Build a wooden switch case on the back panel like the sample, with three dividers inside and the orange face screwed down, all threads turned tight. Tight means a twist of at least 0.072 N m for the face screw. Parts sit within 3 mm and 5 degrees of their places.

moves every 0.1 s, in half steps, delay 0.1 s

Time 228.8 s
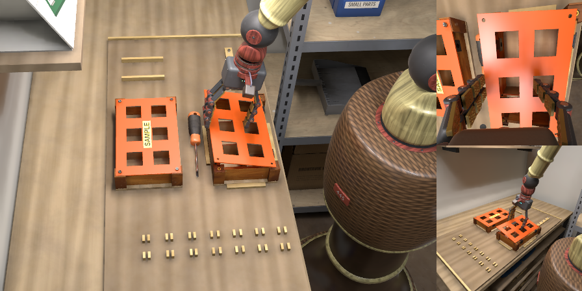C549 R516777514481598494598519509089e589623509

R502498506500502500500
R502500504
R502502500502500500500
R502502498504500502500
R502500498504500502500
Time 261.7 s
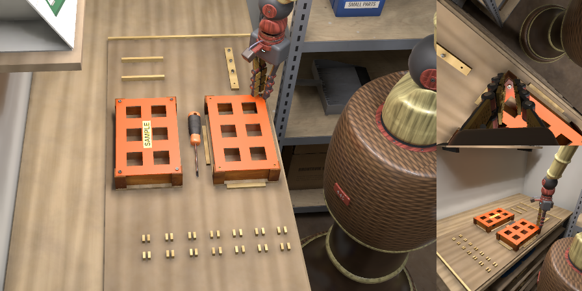C549 R540780546499600500587500451015e591622522

R496496500500382500500
R496496500500382500500
R496498498500382500500
R498498496500382500500
R498496494500382502500
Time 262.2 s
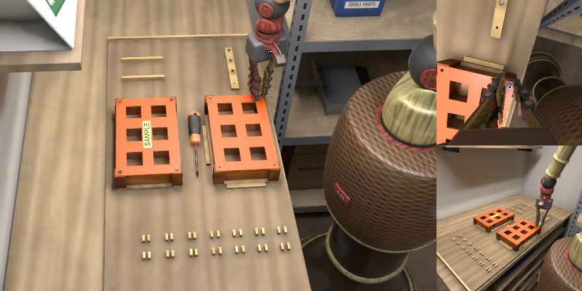C549 R538780545500600500582500557015e589623522

R500496494500384502500
R502498494500384500500
R502498494500382500500
R501496492500382500500
R503496492500382500500
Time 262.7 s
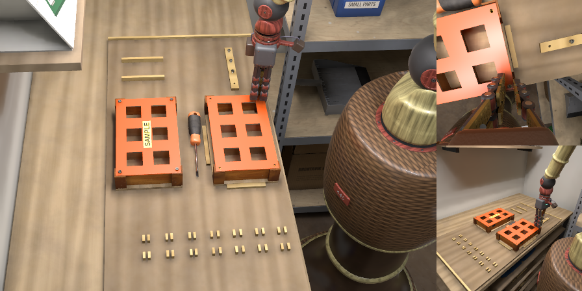C549 R538780544500600500486500599015e589623521

R506496494500382500500
R508498495500382500500
R508498497500382500500
R508496497500382500500
R508496499500382502500
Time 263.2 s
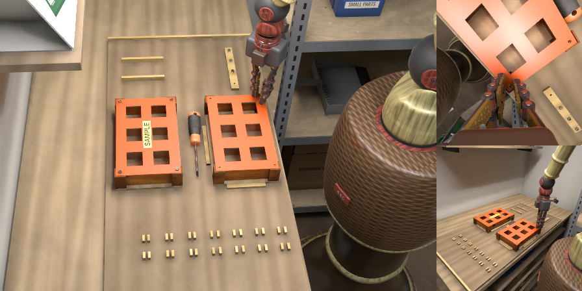C549 R539780543501600500405500531015e590622520

R508496501500382502500
R508498501500384500500
R508498503500384500500
R508498503500390500500
R506500502500432500500
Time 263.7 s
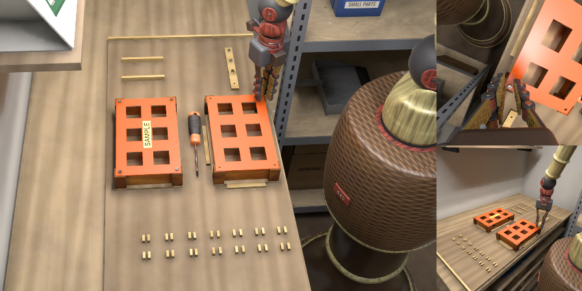C549 R540780543500600500428500430015e591622520

R504502500500476500491
hold
hold
hold
hold
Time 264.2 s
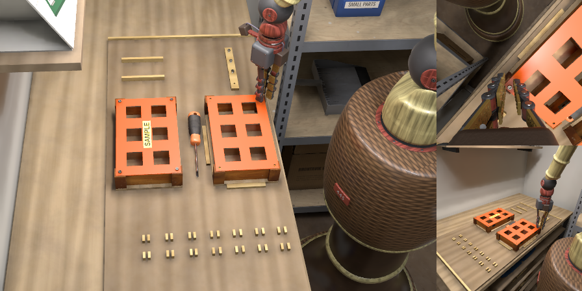C549 R540781543500600500436500423010e590622520

hold
R504496500500508500500
R502496498500550500500
R500496496500594500500
R498496496500614500500
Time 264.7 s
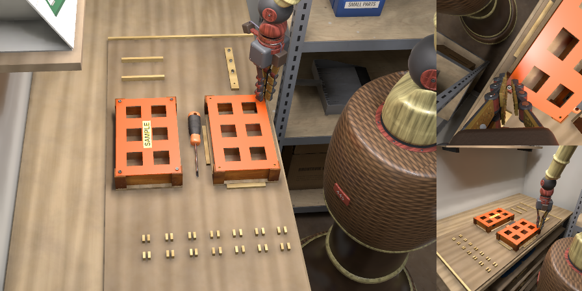C549 R540781543500600500413500451008e590622520

R498496498500618500500
R496496498500618500500
R498496500500618500500
R498496502500618500500
R498496502500618500500
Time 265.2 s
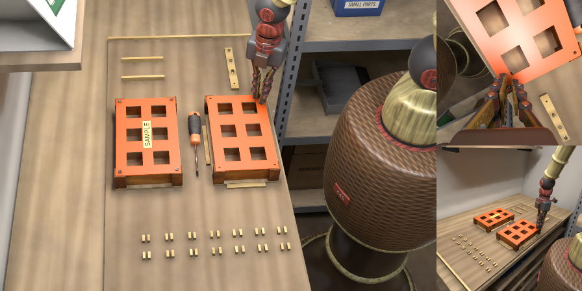C549 R538781543500600500417500556008e589623521

R500496504500618500500
R500496504500618500500
R502496504500618500500
R504496504500618500500
R504496504500618500500
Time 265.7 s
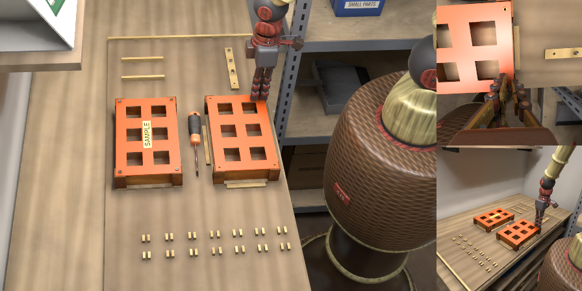C549 R537781544500600500514501599008e589623521

R506496504500618500500
R506496504500618500500
R508496503500618500500
R508496503500618500500
R508496501500618500500
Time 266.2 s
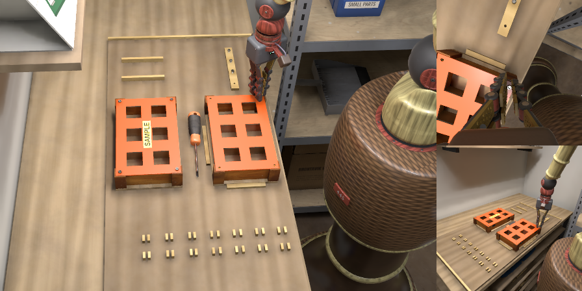C549 R539781546499600500595501531008e589623522

R508496499500618500500
R508496499500618500500
R508496497500618500500
R508496497500618500500
R506496494500618500500
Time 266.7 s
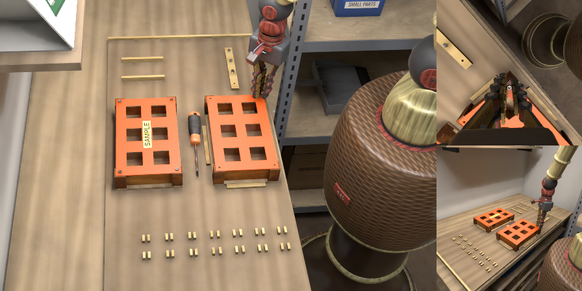C549 R540781545499600500570501428008e590622521

R506496494500618500500
R504496494500618502500
R502496494500610502500
R502496496500570500500
hold
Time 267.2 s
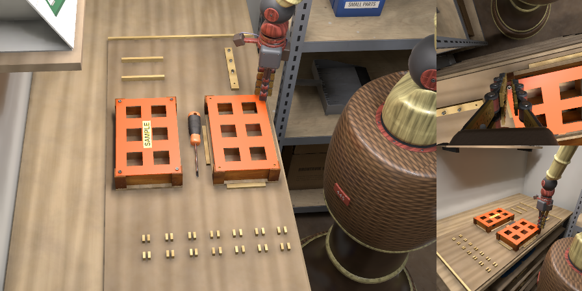C549 R541781544500600501480501402008e590622521

hold
hold
R502496500500500500507
hold
hold
hold
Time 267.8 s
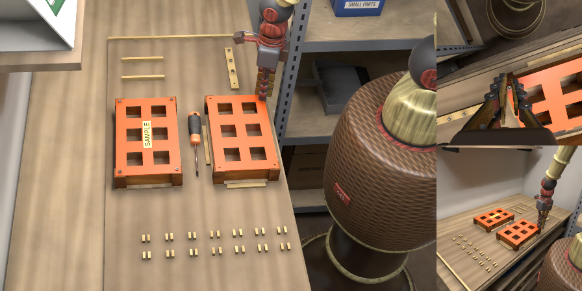C549 R541781544500600501480501402015e590622521

R504498498
hold
R504496498
R504494500
R502494502500474502500
R502494504500426502500
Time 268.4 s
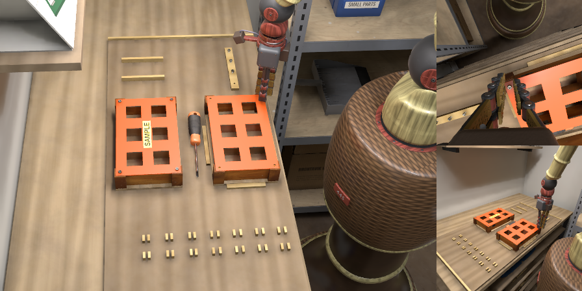C549 R541781544499600501495501400015e591622521

R502494504500394500500
R500496504500384500500
R500498504500382500500
R498498504500382500500
R498496502500382500500
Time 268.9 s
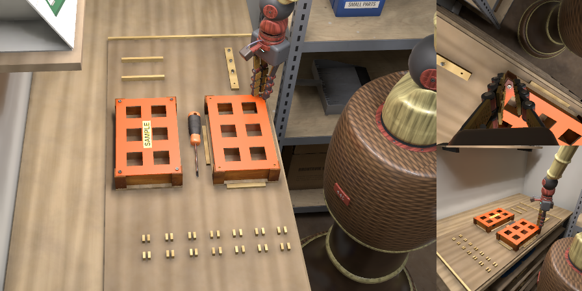C549 R540780546499600500580501441015e591622522

R496496502500382500500
R496496500500380500500
R496496500500380500500
R498498498500382500500
R498498496500382500500
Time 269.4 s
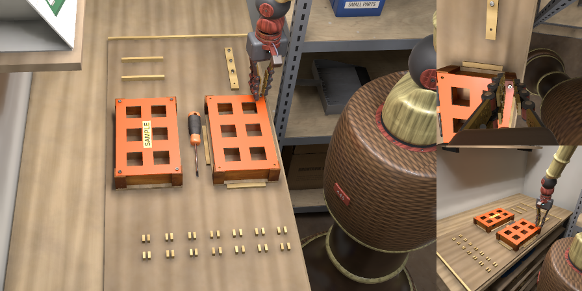C549 R538780546500600499589501546015e589623522

R498498494500382500500
R501496492500382500500
R503496492500382500500
R502496494500382502500
R502498494500382502500
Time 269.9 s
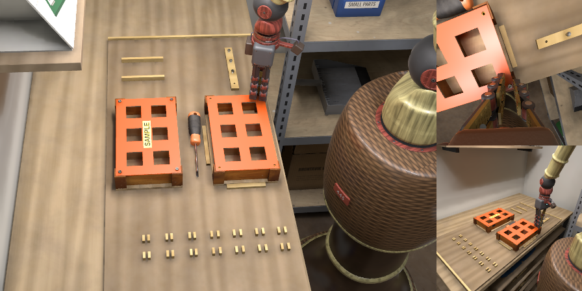C549 R538780544500600500497500600015e589623521

R504498494500382500500
R506496494500382500500
R508496495500382500500
R508496495500380500500
R508496497500380500500
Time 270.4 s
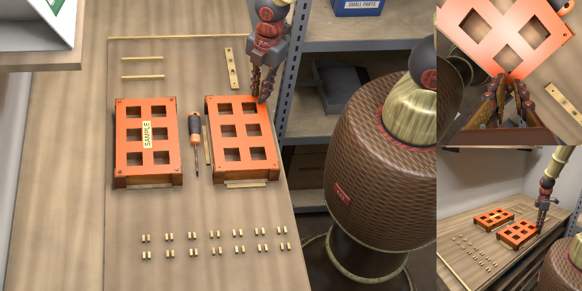C549 R539780543500600500409500541015e590622520

R508496499500382500500
R508498501500382500500
R508498503500382502500
R508498505500382502500
R508498503500408500500
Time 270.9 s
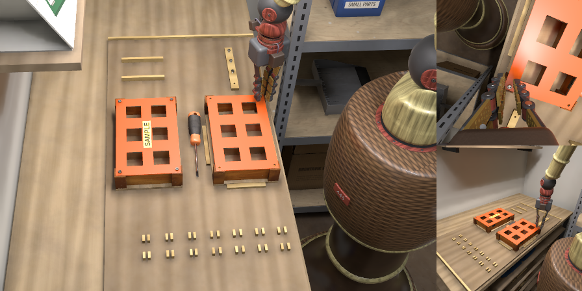C549 R540780543499600500423500436015e591622520

R504500500500456500500
R502502500500490500491
hold
hold
hold
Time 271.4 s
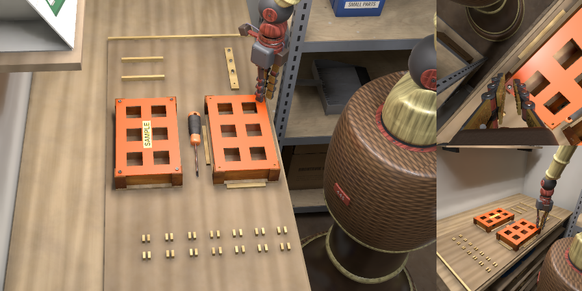C549 R540781543500600500437500422015e590622521

hold
hold
hold
hold
R502496498500526500500
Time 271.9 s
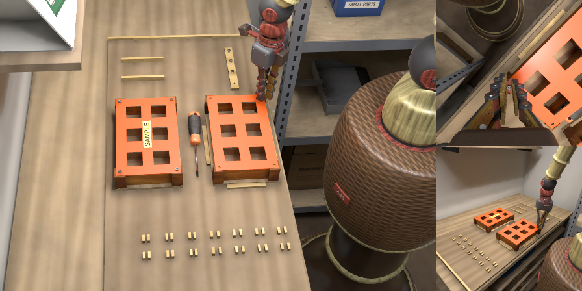C549 R540781543500600500437500422008e590622521

R500496496500574500500
R498496496500606500500
R498496496500616500500
R498496498500618500500
R496496498500618500500
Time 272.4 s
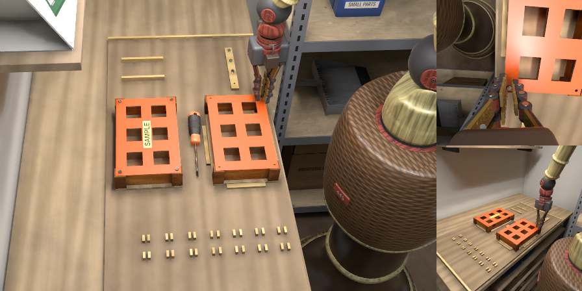C549 R539781543500600500400500503008e589623520

R498496500500618500500
R498496502500618500500
R500496502500618500500
R500496502500618500500
R502496504500618500500
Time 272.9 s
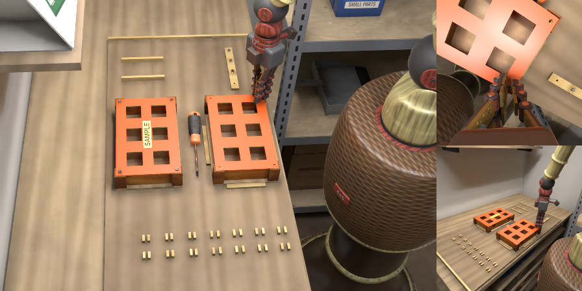C549 R538781544500600500458500591008e589623521

R502496504500618500500
R504496504500618500500
R506496504500620500500
R506496504500620500500
R508496503500618500500
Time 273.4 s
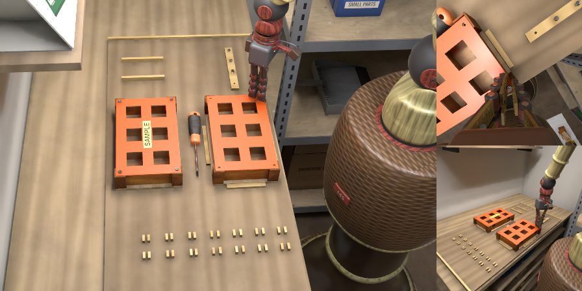C549 R538781545500600499564501577008e589623522

R508496503500616500500
R508496501500618500500
R508496501500618500500
R508496499500618500500
R508496497500618500500
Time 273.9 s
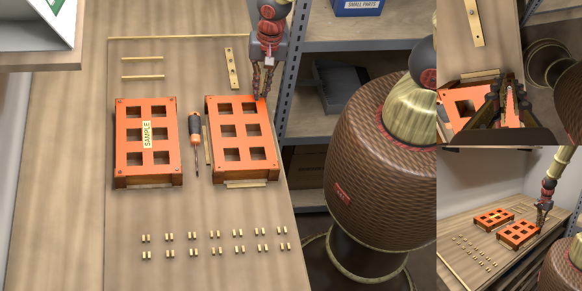C549 R539781546499600500597501477008e590623522

R508496497500618500500
R506496494500618500500
R506496494500618500500
R504496494500618500500
R504496494500618500500
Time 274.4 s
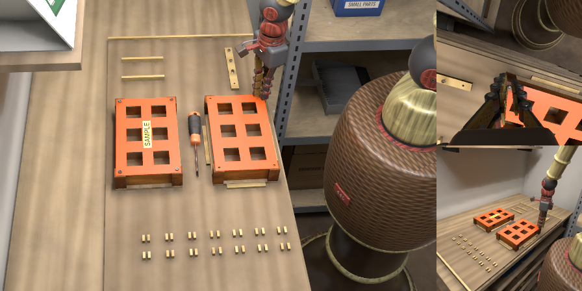C549 R541781545500600501523501403008e590622521

R502496494500592502500
R502496498500544502500
hold
hold
R502496500500500500507
hold
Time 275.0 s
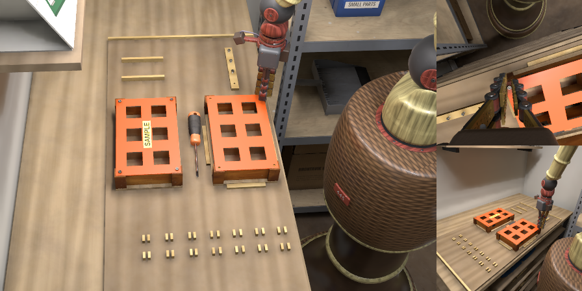C549 R541781544499600501481500402008e590622521

hold
hold
R504498498
R504496498
R504494498500492500500
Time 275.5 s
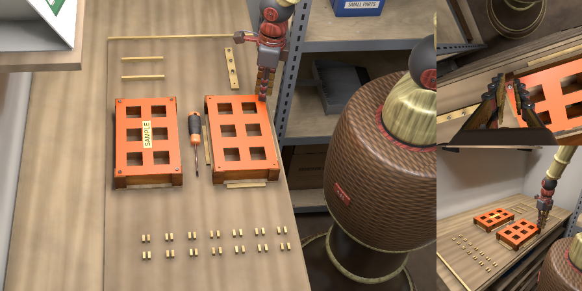C549 R541781544499600501481500402015e590622521

R502494502500450500500
R502494504500406500500
R502496506500388500500
R500496504500384500500
R500496504500382500500
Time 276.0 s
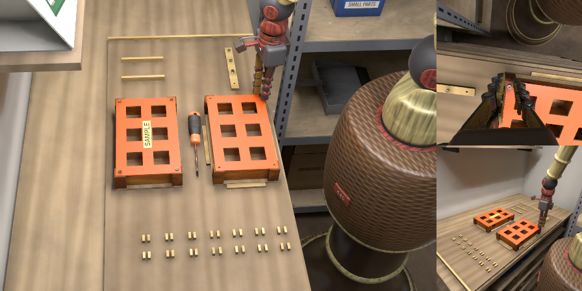C549 R540780545499600500548501412015e591622521

R498498504500382500500
R496498502500382500500
R496496500500382500500
R496496500500382500500
R498498498500382500500
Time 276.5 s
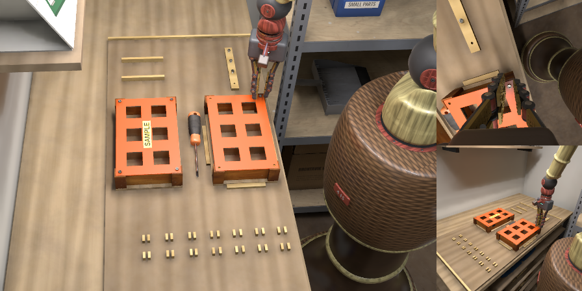C549 R539780546500600500599500515015e590623522

R498498496500382500500
R498496494500382500500
R498496494500382500500
R500496494498382500500
R502496494498382500500
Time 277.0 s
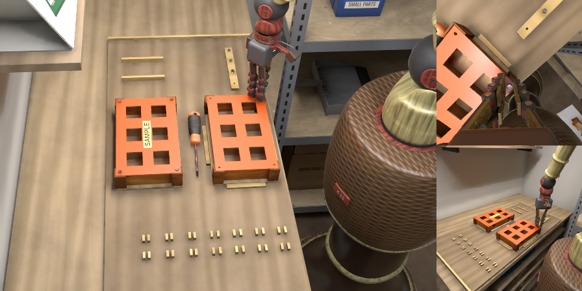C549 R538780545500600500540500592015e589623521

R502498494500382500500
R505498492500382502500
R506496492500382502500
R508496495500382500500
R508498497500382500500
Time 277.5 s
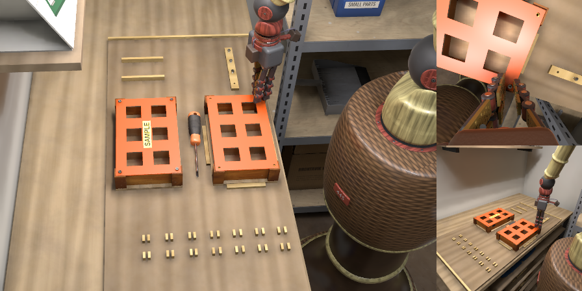C549 R538780543500600500435500576015e589622521

R506498496500384500500
R508496499500384500500
R508496501500382502500
R508496501500382502500
R510498503500382500500
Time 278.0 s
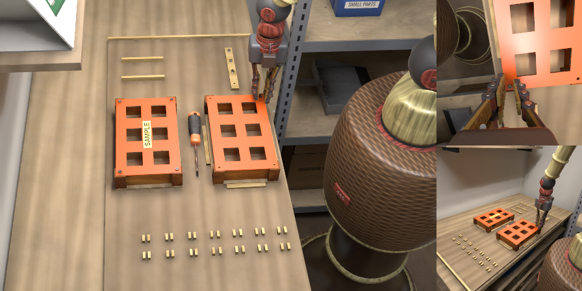C549 R540780543500600500403500476015e590622520

R508500503500390500500
R506500502500432500500
R504500500500476500492
hold
R502498498
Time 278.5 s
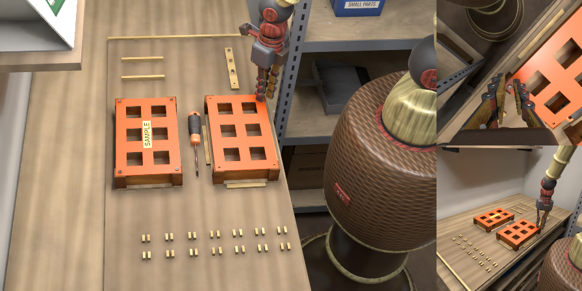C549 R541781543500600500437500423015e590622521

hold
hold
hold
hold
hold
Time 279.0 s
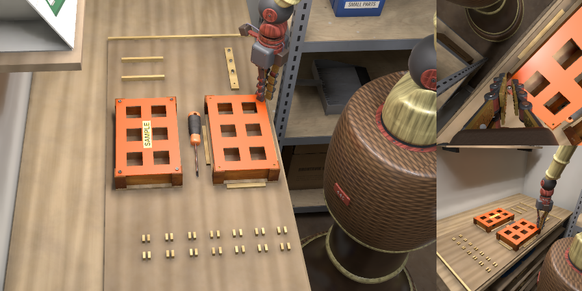C549 R540781543500600500436500423009e590622521

R502498500500508502497
R500498498500548502500
R498496496500594500500
R496496498500614498500
R496496498500618500500
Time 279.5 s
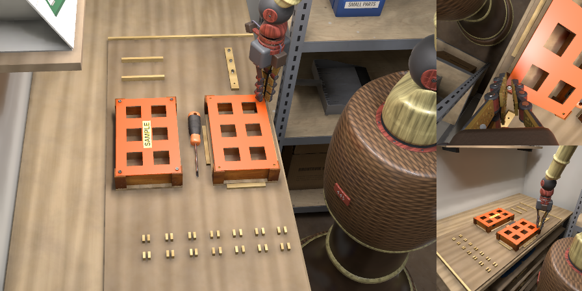C549 R540781543500600500408500460008e589623521

R496496500502618500500
R498496500500618500500
R498496502500618500500
R500496502500618500500
R500496502500618500500
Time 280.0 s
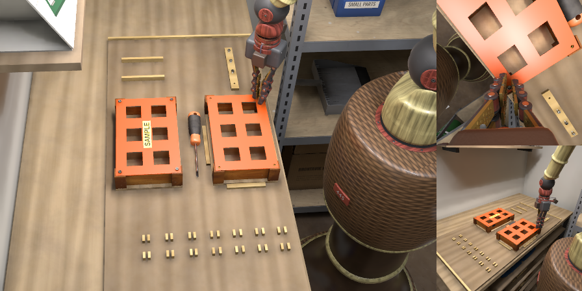C549 R538781543500600500431500573008e588623521

R502496504500618500500
R504496504500618500500
R504496504500618500500
R506496504500618500500
R506496504500618500500
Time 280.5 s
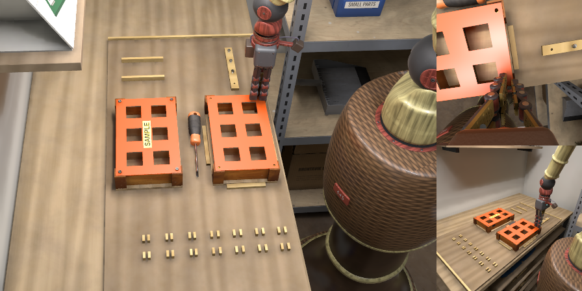C549 R537781545500600499524501597008e588623522

R508496503500618500500
R508496503500618500500
R508496501500618500500
R508496499500618500500
R508496499500618500500
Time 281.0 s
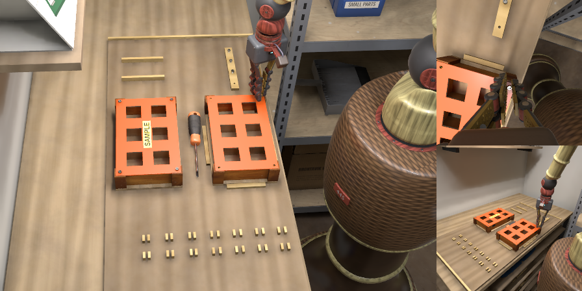C549 R539781546499600500598501521008e589623522

R508496497498618500500
R508496497498618500500
R508496495500618500500
R508496495500618500500
R506496492500618500500
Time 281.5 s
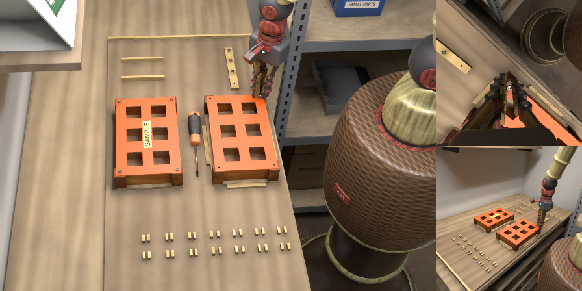C549 R540781545499600501562501421008e590622522

R505496492500618500500
R504496494500610502500
R502496496500570502500
hold
R502496500500504500500
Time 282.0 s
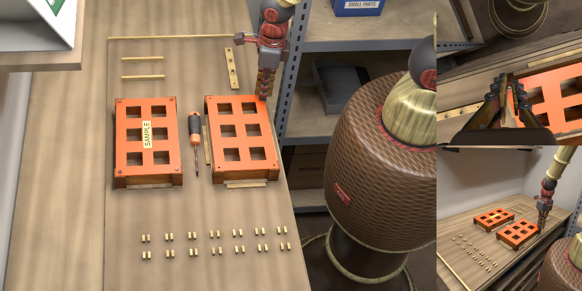C549 R541781544499600501480501402008e590622521

hold
hold
R502496500500500500511
hold
hold
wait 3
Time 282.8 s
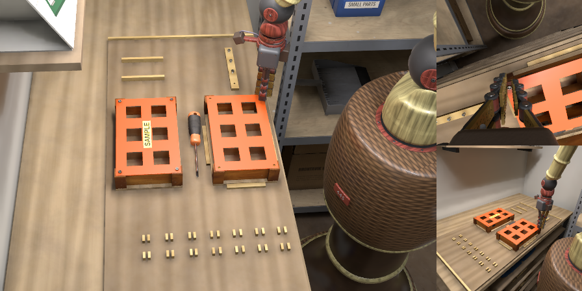C549 R541781544499600501480500402012e590622521

hold
hold
R504496498
R504486498
R504474498
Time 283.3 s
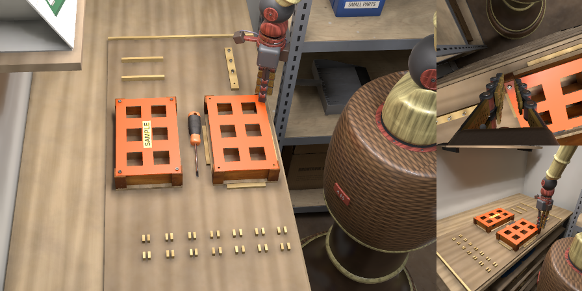C549 R541780544500600501480500402019e591622521

R502478500
hold
hold
hold
hold
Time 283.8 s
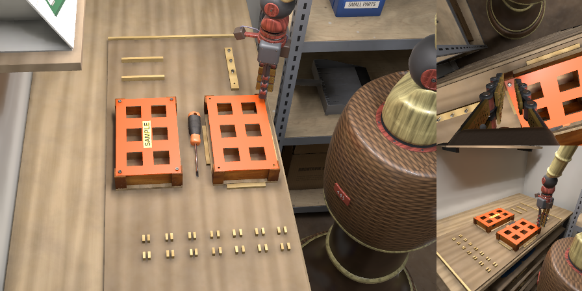C549 R541778544500600501480500402019e592621520

R497492512500474500500
R488490527500444500500
R479488541500418500500
R475488548500402500500
R472488554500392500500
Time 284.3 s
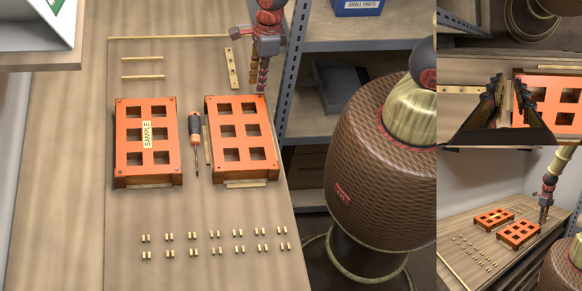C549 R536776552500600500536500407019e590622524

R470490560500388500500
R470494560500388500500
R470500560500388502500
R470510558500388502500
R470518558502388502500
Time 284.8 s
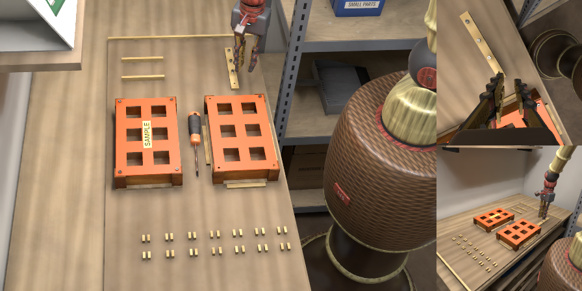C549 R527776569500600499599500485019e584626533

R472528556502390500500
R475532552502398500500
R484532537502426502500
R493528522502458502500
R500516506502482502500
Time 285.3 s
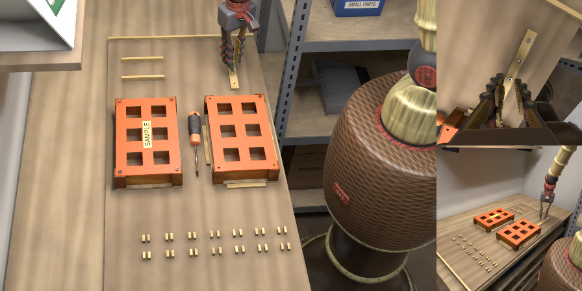C549 R521786581500600499581500559019e575635542

hold
hold
R502496500500500500500
hold
hold
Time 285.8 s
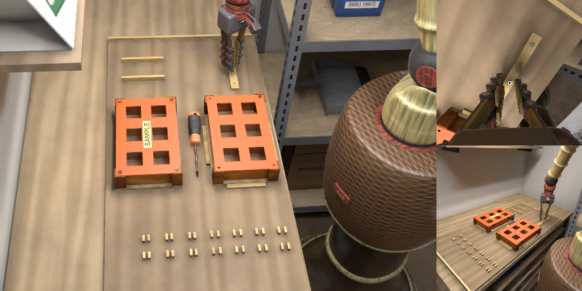C549 R521786581500600500580500561019e575635543

R502508500
R502520500
R502524498
R502518498
R504508498
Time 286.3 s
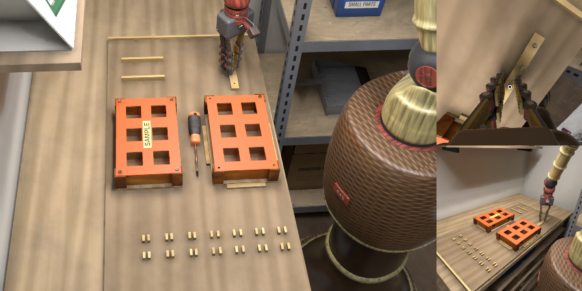C549 R521791581500600499580500560019e573638544

hold
hold
R502496498502502502487
hold
R502498500500500500500
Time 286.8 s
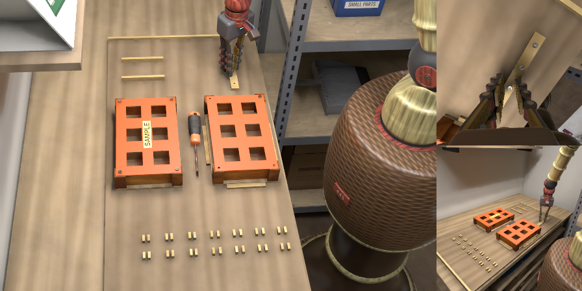C549 R521792581499600500580501560019e573638544

R502496500
hold
hold
hold
hold
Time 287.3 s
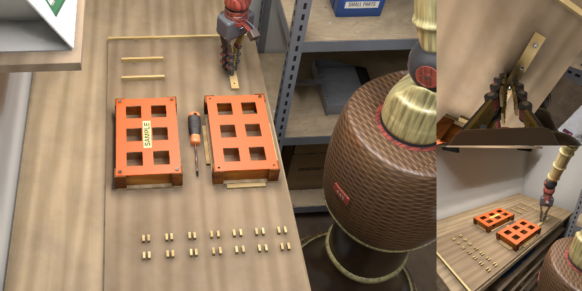C549 R521792581499600500580501560008e573638544

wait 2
R504474496
R503452488500494500500
R500442466500464500500
R498450442500430500500
R495454424500408500500
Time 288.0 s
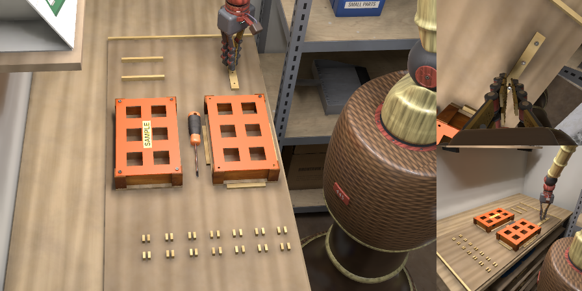C549 R521783576499600500567500574008e577631537

R496458414498400500500
R496460410498396498500
R496464410498396498500
R496470410498396500500
R496476410498396500500
